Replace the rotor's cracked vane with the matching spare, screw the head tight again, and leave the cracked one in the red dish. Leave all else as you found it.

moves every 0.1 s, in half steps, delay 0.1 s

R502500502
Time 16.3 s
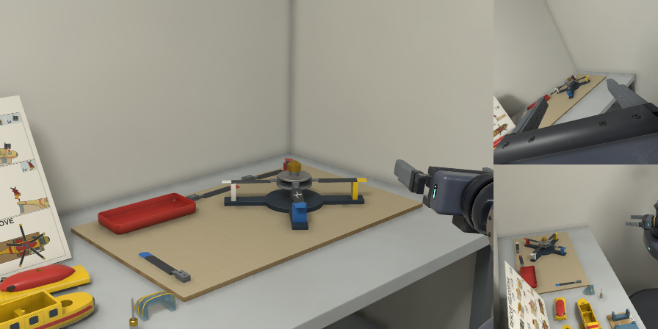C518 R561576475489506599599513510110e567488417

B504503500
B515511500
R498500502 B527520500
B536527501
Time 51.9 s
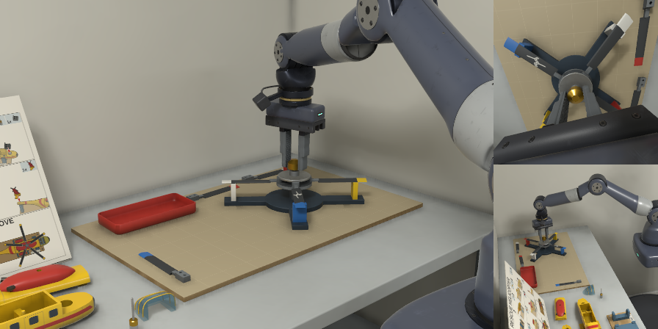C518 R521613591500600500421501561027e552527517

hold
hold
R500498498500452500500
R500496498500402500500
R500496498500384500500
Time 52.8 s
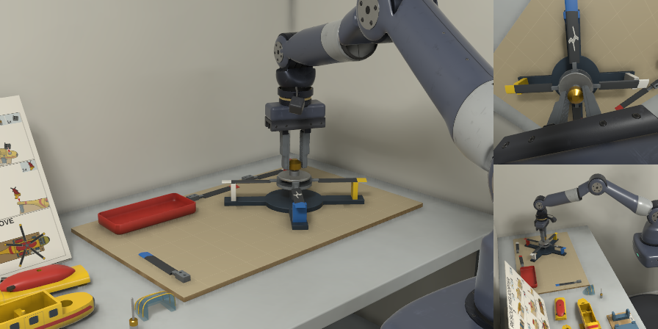C518 R521613591500600500407500464026e552527517

R502496498500382500500
R500496498500382500500
R500496498500380500500
R502498498502382500500
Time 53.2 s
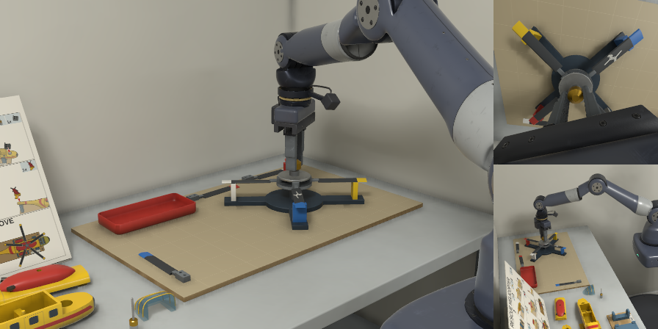C518 R521613591500600500469500405026e552527517

R502500498502382500500
R502498498500384500500
R500498498500390500500
R500498498500434500500
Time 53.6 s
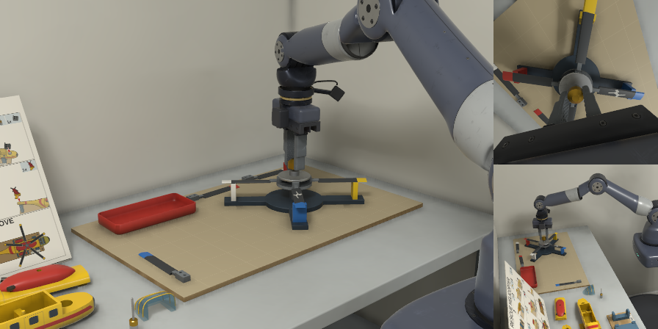C518 R521612591500600500554500416026e552527517

R502498498500474500500
hold
hold
hold
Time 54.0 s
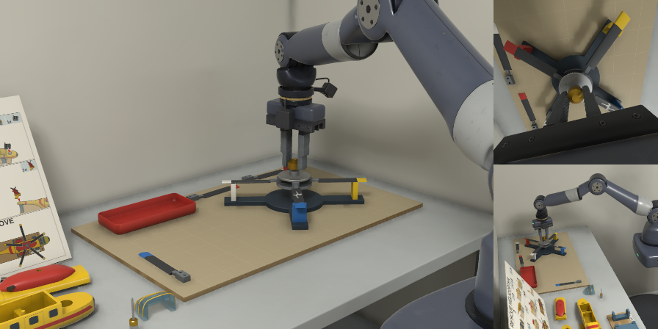C518 R521613591500600500577500436026e552527517

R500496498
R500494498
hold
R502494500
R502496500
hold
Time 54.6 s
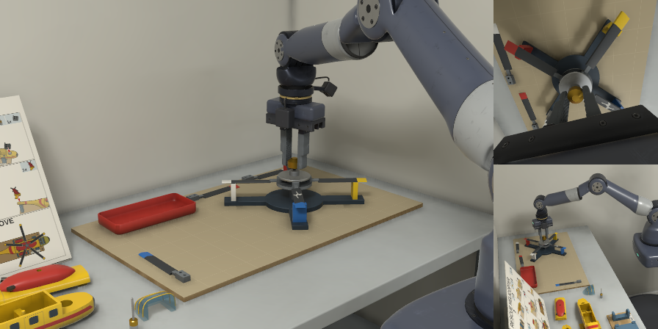C518 R521612591500600500577500436026e552527517

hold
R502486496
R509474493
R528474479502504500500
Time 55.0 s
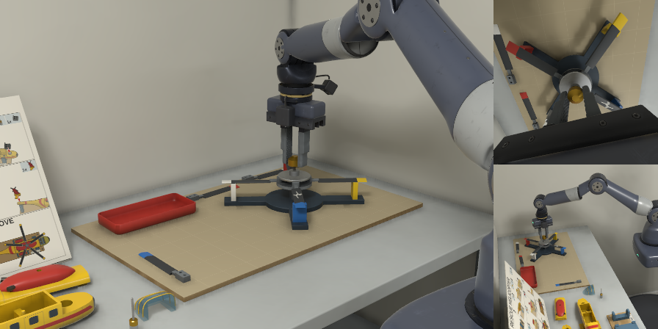C518 R522610591500600500577500436026e552526517

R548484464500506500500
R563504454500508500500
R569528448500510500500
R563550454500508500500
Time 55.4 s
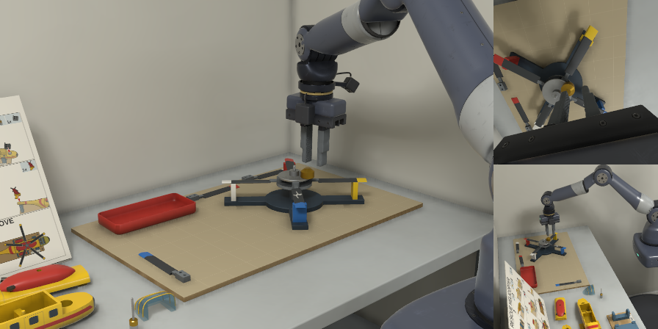C518 R533610583500600500573500432021e557516512

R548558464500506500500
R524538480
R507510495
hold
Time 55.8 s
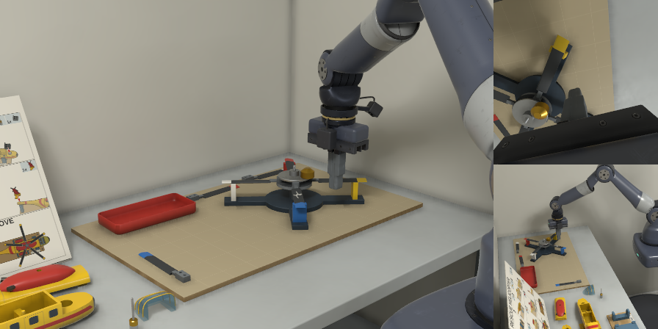C518 R540619577499600500571501429000e562512510

R500496498500500500540
R500474500500506500540
R496448502500514500540
R485440511500540500532
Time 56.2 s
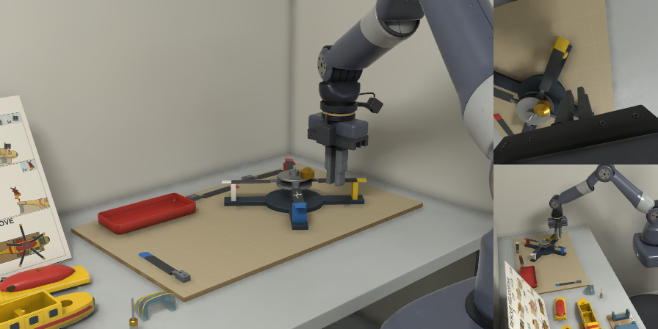C518 R540615577500600500569500427014e562511510

R474446520500572500500
R470466523500586500500
R467480525500590500500
R467494525498590502500
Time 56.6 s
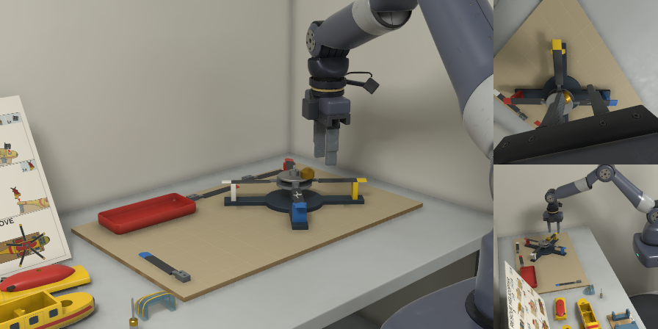C518 R535606581500600501523501403042e560511509

R469502525500588502500
R476514518500568500500
R483522512500546500500
R493518505500522502500
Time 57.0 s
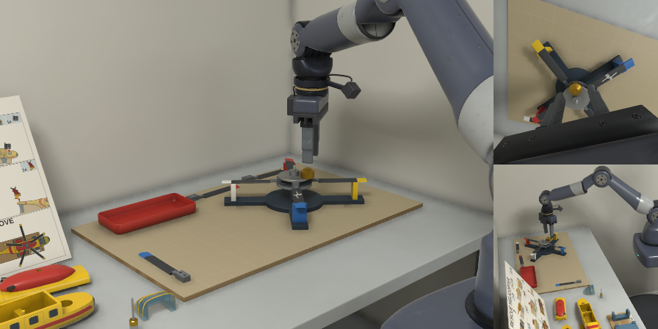C518 R528608586500600500467500406042e556517512

hold
hold
R500498498500500500500
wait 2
R502512500
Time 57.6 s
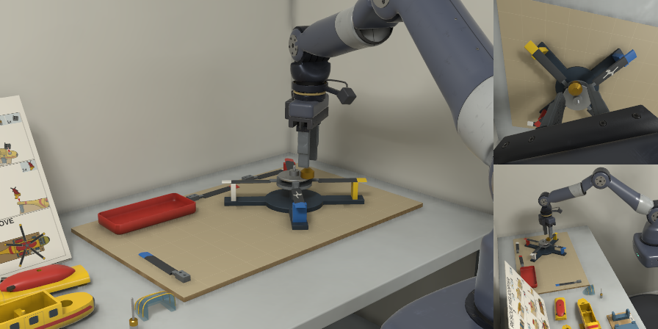C518 R528609587500600500461500408042e556519514

R502526500
R500532500
R500526498
R502516498
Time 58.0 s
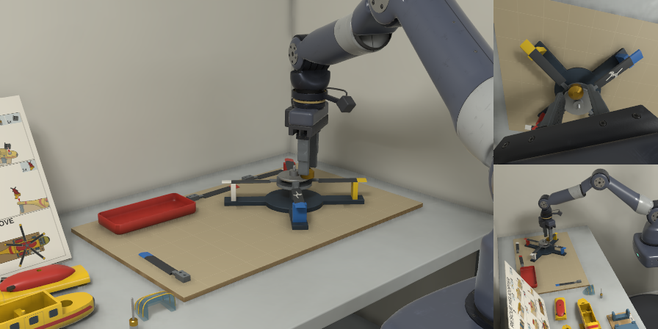C518 R528614587500600500461500408042e555522515

hold
hold
R500498498500500500460
R500498498500500500460
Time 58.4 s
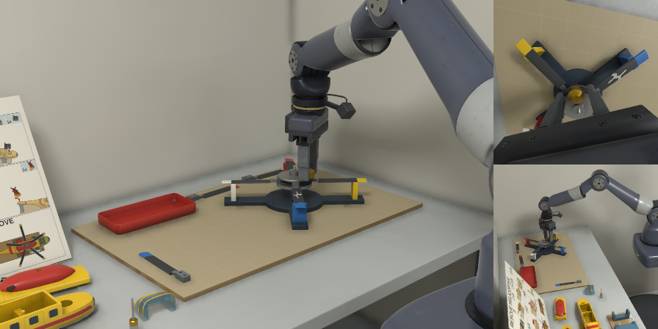C518 R528616587500600500461500408042e555522515

R500498498500500500461
hold
hold
hold
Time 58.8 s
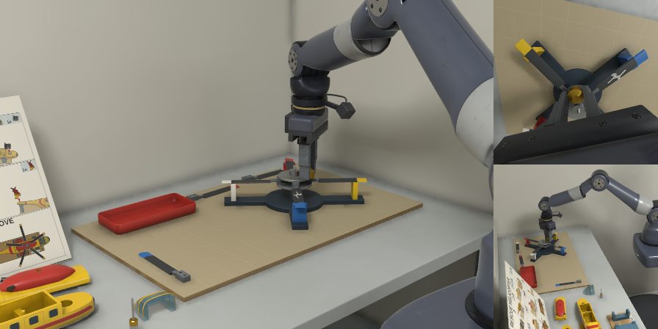C518 R528616587500600500461500408026e555523515

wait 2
R502482498
R504468496502494500500
R513472489502472500500
R524488480500446500500
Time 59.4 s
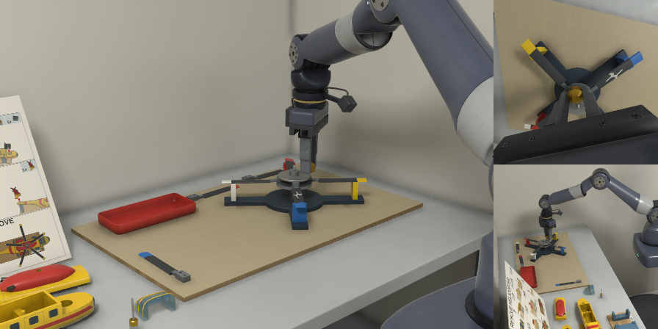C518 R528612587500600501465500406026e555520514

R535500475500424500500
R539508470500410498500
R541522468500406498500
R541538468500408500500
